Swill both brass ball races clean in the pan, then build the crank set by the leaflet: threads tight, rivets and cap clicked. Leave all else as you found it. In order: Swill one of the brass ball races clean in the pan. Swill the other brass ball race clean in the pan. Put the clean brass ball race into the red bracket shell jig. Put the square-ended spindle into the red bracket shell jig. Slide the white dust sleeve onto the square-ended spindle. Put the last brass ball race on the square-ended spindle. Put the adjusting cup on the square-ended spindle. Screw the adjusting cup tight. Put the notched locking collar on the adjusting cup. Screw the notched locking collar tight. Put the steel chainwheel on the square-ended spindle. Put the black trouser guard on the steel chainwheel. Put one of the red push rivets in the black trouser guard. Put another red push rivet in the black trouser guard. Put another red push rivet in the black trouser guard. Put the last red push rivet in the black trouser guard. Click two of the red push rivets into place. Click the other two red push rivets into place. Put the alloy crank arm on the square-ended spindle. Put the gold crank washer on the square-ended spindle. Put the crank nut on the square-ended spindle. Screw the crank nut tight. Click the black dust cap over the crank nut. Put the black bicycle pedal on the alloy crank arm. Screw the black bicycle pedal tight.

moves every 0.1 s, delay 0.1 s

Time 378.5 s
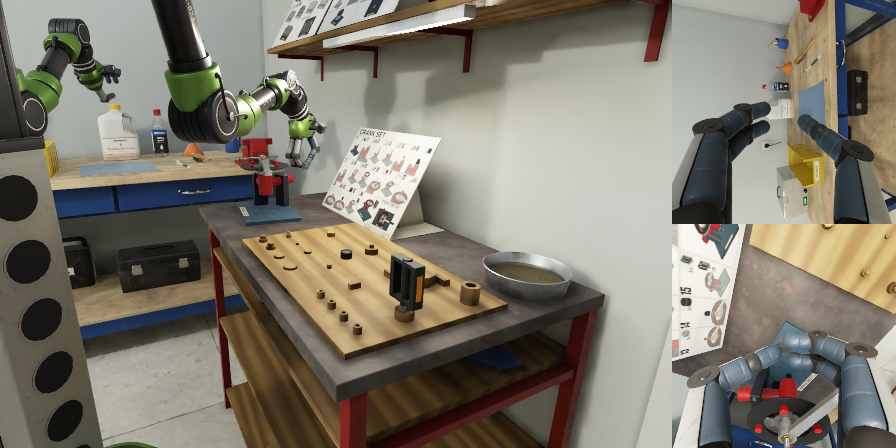C518 R472549550505600504444506417004t500489630i512509631m488511631e434509451 L318495600498530595500595470030t500524645i512477646m488477646e320511482

R447479542500489500500
R445481540500489500500
R444484538500489501500
R444487535500489501500
R451493529500491501500
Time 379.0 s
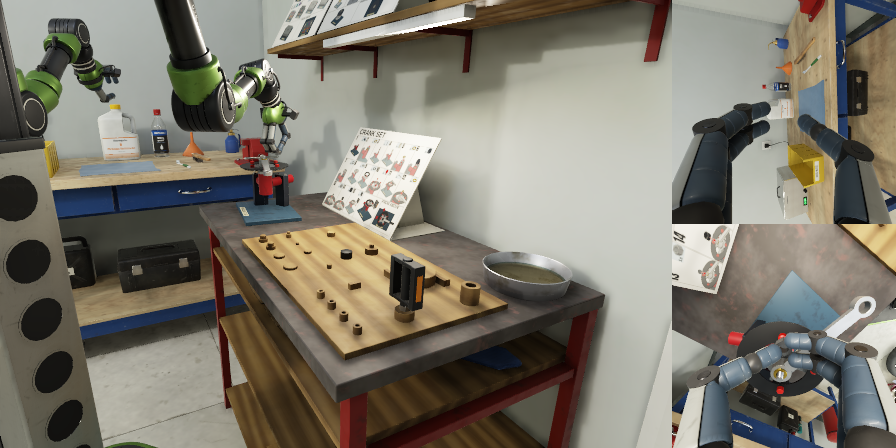C518 R450541567504600504458506409004t500489630i512509631m488511631e430505464 L318495600498530595500595470030t500524645i512477646m488477646e320511482

R463499521500493500500
R477503512501496500500
R489504505
hold
hold
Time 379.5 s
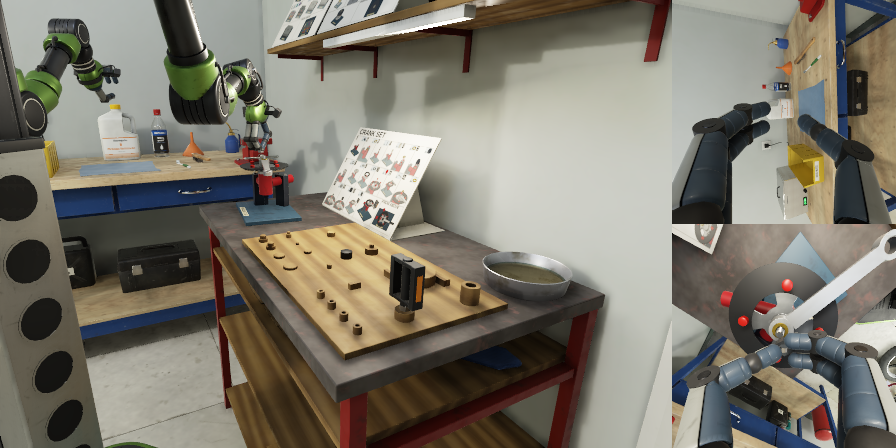C518 R440542573504600505464506407004t500489630i512509631m488511631e427502468 L318495600498530595500595470030t500524645i512477646m488477646e320511482

Ri500498500
hold
hold
hold
hold
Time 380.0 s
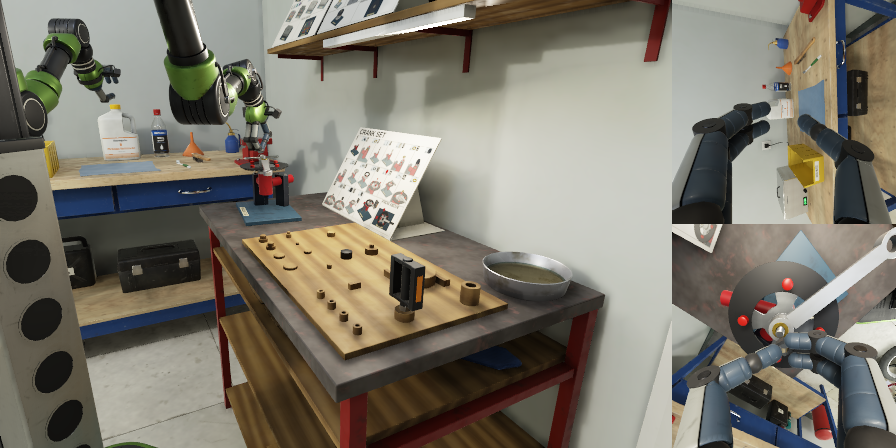C518 R440542573504600505464506407004t500489630i512509632m488511632e427502468 L318495600498530595500595470030t500524645i512477646m488477646e320511482

R501499498
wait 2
R502499499
R503500500
R505501500
R505502500
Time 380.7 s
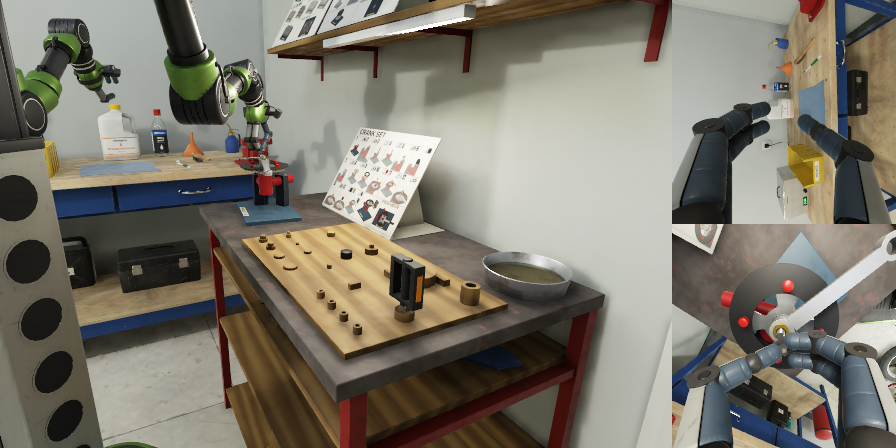C518 R441542573504600505464506407004t500489630i512509632m488511632e428502468 L318495600498530595500595470030t500524645i512477646m488477646e320511482

R505503500
R505503500
R504504500
R502504499
R501505499
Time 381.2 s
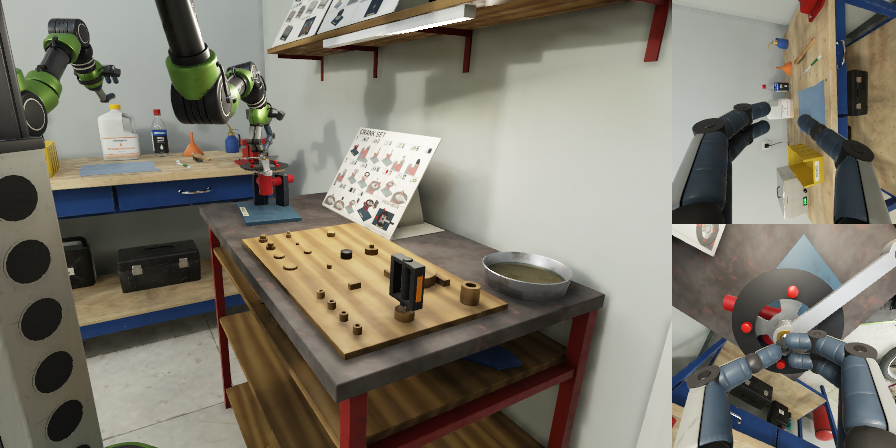C518 R442544574504600505464506407004t500489630i512509632m488511632e428502469 L318495600498530595500595470030t500524645i512477646m488477646e320511482

R500506498
R500506499
R500506499
R501504499
R500499499t500506496i500498499m500493496
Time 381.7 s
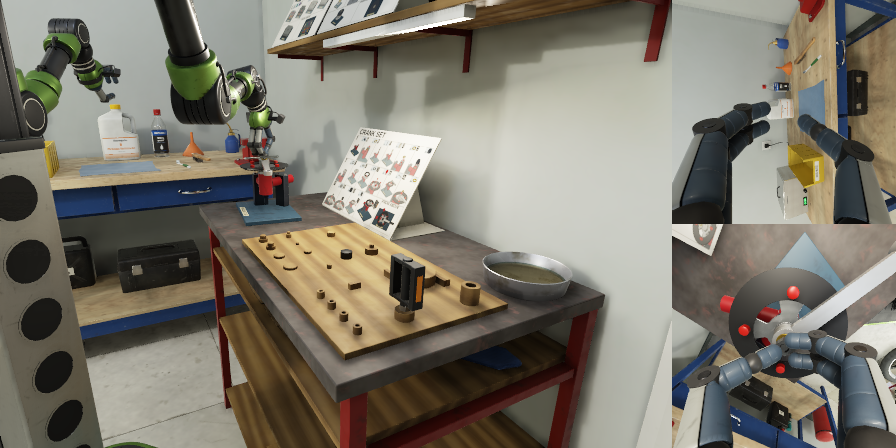C518 R442546574504600505464506407004t500489630i512509632m488511631e428502468 L318495600498530595500595470030t500524645i512477646m488477646e320511482

hold
R500499499
hold
hold
hold
R500499498500523500500m500494496 L507502500501502500500
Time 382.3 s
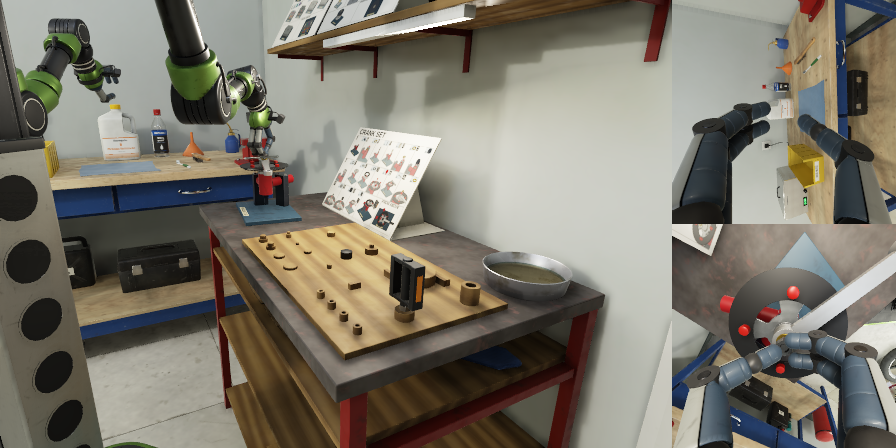C518 R442546574504600505464506407004t500489630i512509632m488511631e428502468 L318495600498530595500595470030t500524645i512477646m488477646e320511482

R500499498500546500500i500497499m500493496 L516506502502505500500
R500499499500565500500t500507496 L531513504503509500500
R500500500500572499500t500507495i500496498m500492495 L543519505504513500500
R500500500500574499500t500508495 L554523505505516500500
R501499500500575499500t500509495i500495498m500491495 L560526503505518499500
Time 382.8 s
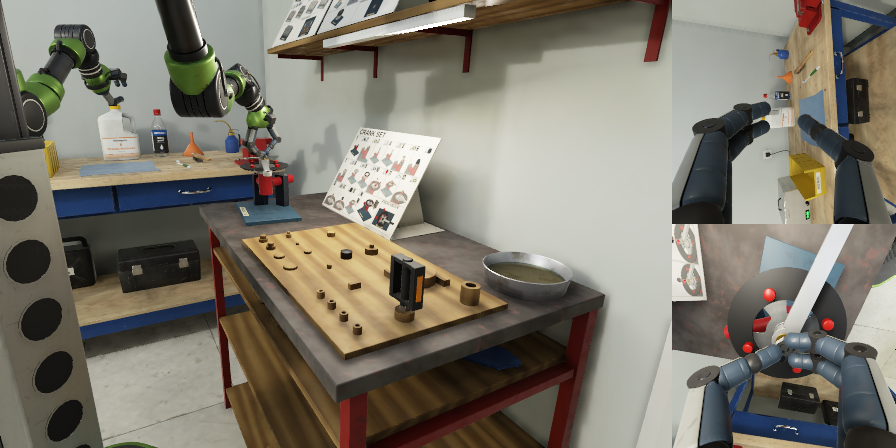C518 R442546573505600501413505451004t500489629i512509632m488511631e424495480 L328500602508527596497596473030t500524645i512477646m488477646e322512478

R501499500500575499500 L563528499505518499500
R502499499500572499500t500507496i500497498m500493496 L564530495505518498500
R502498498501552500500t500502499i500499500m500498499 L563530491505518499500
R502498497502529502500t500499500i500501500m500501500 L562530488505518498500
R501498497503511502500t500498500i500502500m500502500 L561530484505517498500
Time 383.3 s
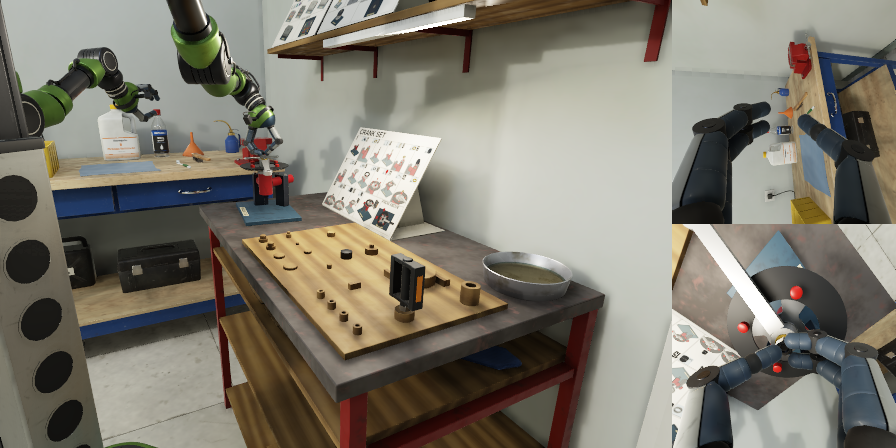C518 R443546574504600497409505540004t500489629i512509631m488511631e425480496 L354511601532520593493598481030t500524645i512477646m488477646e323513472

R501499497502499502500t500496500i500504500m500504500 L559530480504517498500
R501502497501478501500t500495500i500505500m500505500 L557530476504516498500
R500504498500455500500t500495500i500507499 L555530474504516498500
R500505498500436500500i500505499 L553532472503515498500
R500502499500428499500i500502499m500501499 L552532470503515498500
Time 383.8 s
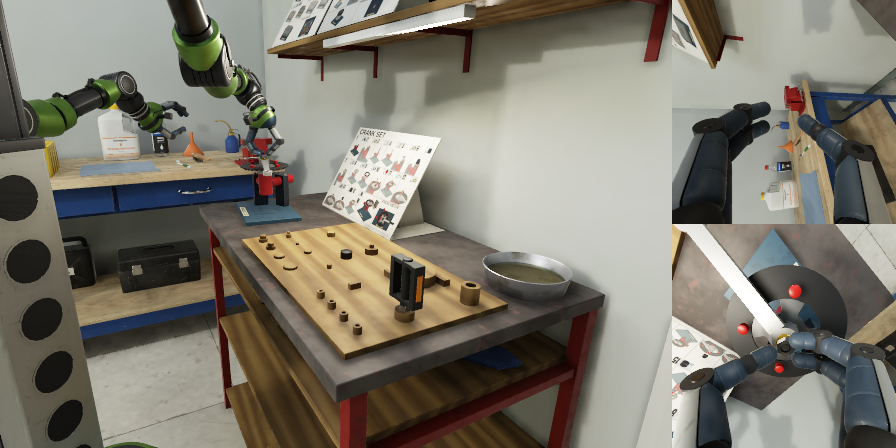C518 R442547573502600500402502518015t500483629i512516631m488516631e425488488 L378524593552514584492599488030t500524645i512477646m488477646e323513466

R501500498500426499500 L549532467502515498500
R501499499501426499500 L547532464502515498500
R501499499501426499500 L545532462502514499500
R501499499502430500500t500504500i500496500m500496500 L543532461501513499500
R501499500502449500500t500505500i500495500m500495500 L540533459501513499500
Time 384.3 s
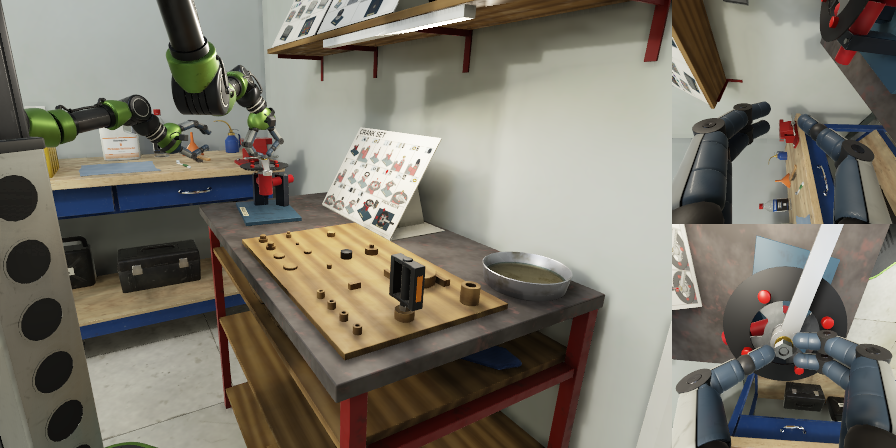C518 R442547573502600500434501425017t500482629i512517630m488516630e427500472 L398537579568510572493600493030t500524645i512477646m488477646e322514462

R501499500502471500500t500499500i500495500 L537532458501513499500
R499500500t500499500i500495500m500495500 L533531459501512499500
R499501499501501500500i500495500m500500499 L528528462500511500500
R499501499500523501500i500495500m500501500 L521522469500509500500
R500501498500546501500t500502499i500500499m500498499 L514515478500507500500
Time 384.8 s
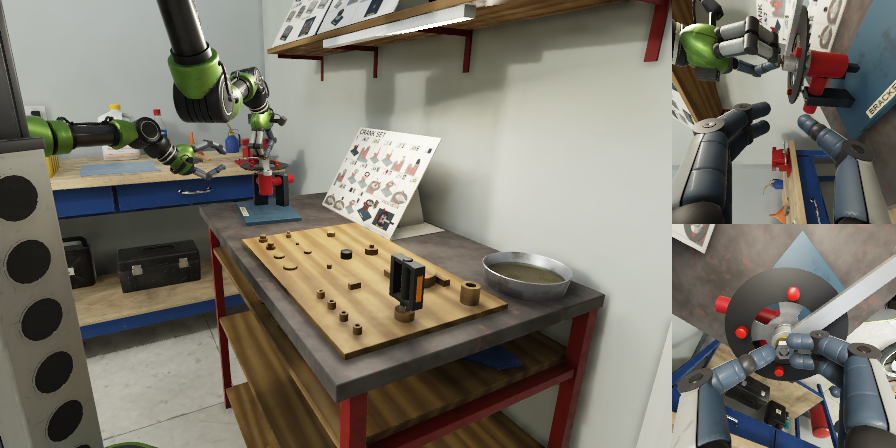C518 R443547573502600503462503407011t500483630i512510631m488512630e429502470 L412550562579509560493600495030t500524645i512477646m488477646e320514459

R500501499500564501500t500505498i500499499m500496499 L508508487
R500500500500572500500t500508496i500498498m500494498
R500499500500575499500t500508495i500496497m500493497
R500499500500575498500t500507496i500496498
R500498499500575498500
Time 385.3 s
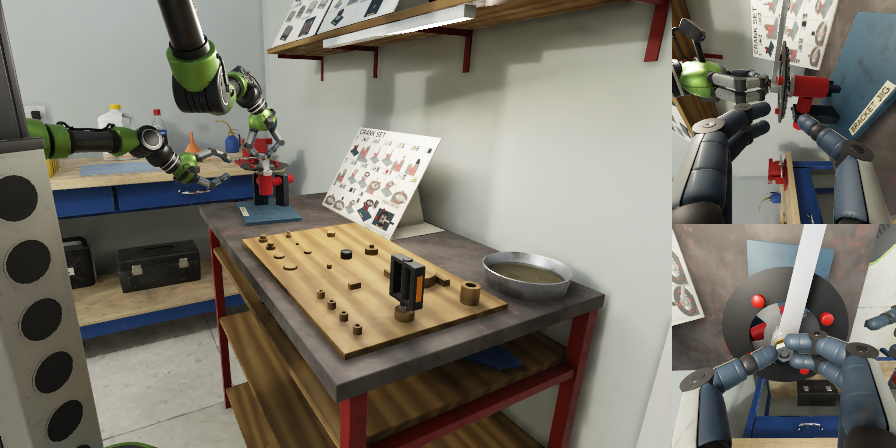C518 R442548573501600501405501470008t500485628i512509630m488512630e425493483 L415553558582508557493600495030t500524645i512477646m488477646e320514459

R501498499500571498500t500504498i500497499m500494498
R501497499499552499500t500501499i500499499m500498499
R502497499499530499500t500499500i500501500m500501500
R501497499t500498500i500502500m500502500
R501496498500500500500t500498500i500503500m500503500 L500499498
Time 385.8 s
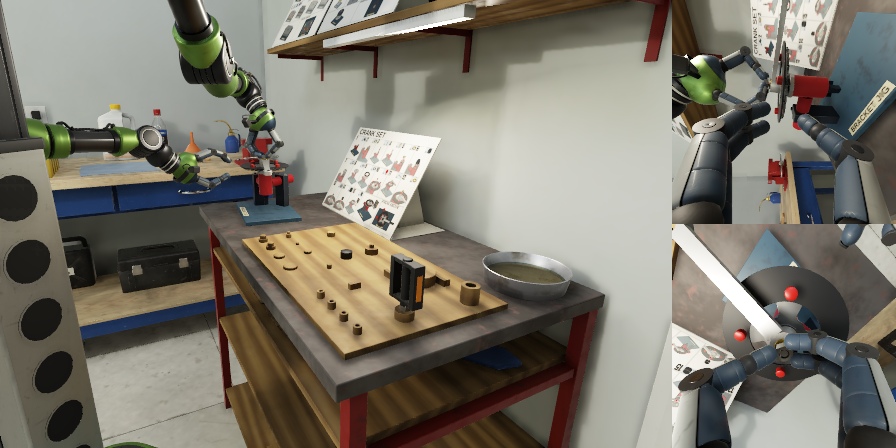C518 R443548573502600499410503544010t500484629i512510630m488514631e425481496 L415553558582509557493600495030t500524645i512477646m488477646e320514459

R500497498500478500500
R500498498500454500500m500501500
R500499498500436500500t500501500
R500499498500429499500
R501499498500427499500
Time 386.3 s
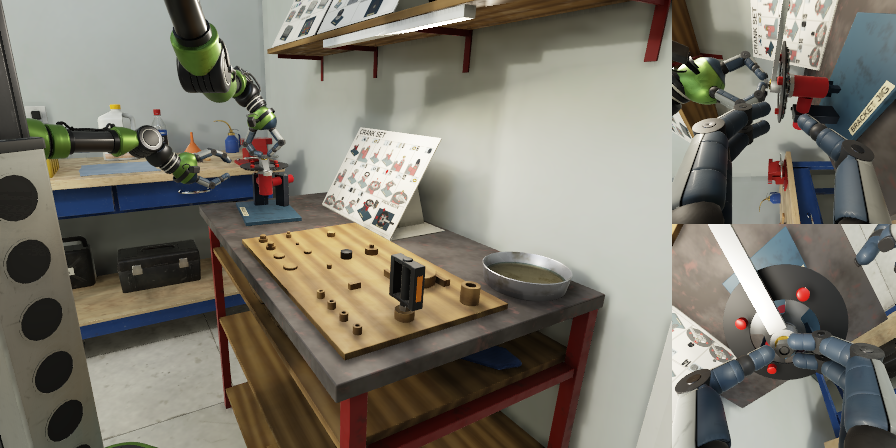C518 R442547574501600500400501498014t500483629i512512630m488516631e425492484 L415553558582509557493600495030t500524645i512477646m488477646e320514458

R501499498501426499500
R501499499501425499500i500503500m500501500
R501499500502429499500
R500498500502449499500i500502500
R501498500502472500500
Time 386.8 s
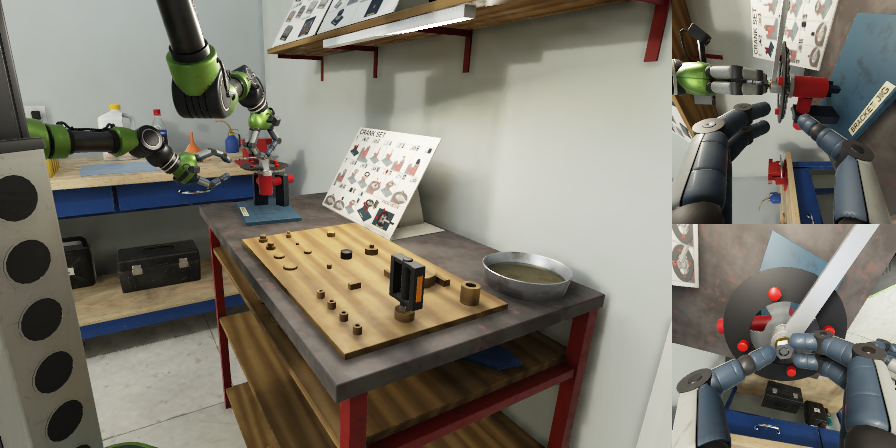C518 R443547573502600501450502413015t500483629i512515630m488516631e428501471 L415553558582509557493600495030t500524645i512477646m488477646e320514459

hold
Ri500501500
R499500499t500499501
Ri500501501
hold
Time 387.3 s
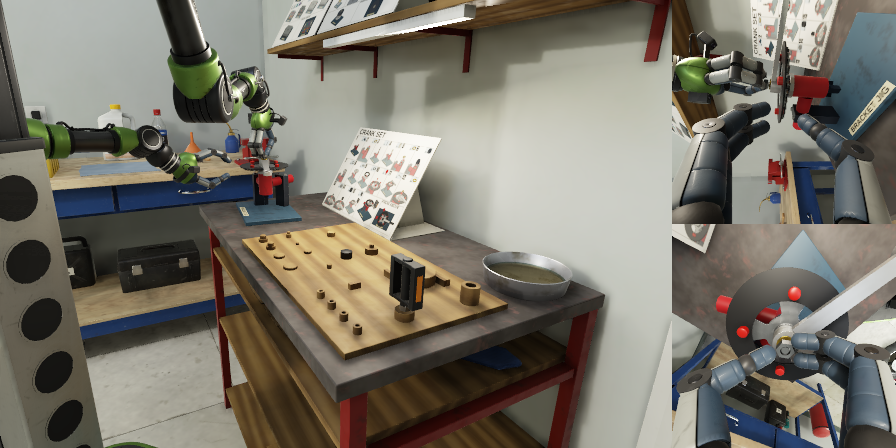C518 R443547574501600503464503407016t500483630i512516631m488516631e429502470 L415553558582509557493600495030t500524645i512477646m488477646e320514459

hold
R499500498
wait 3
R499500499t500504500i500496500m500495500 L505500503
R500501499t500505500i500495500 L510501507
Rt500505500i500495500m500495500 L514501510
R500502499500504500500t500499500i500499500m500495500 L515501511
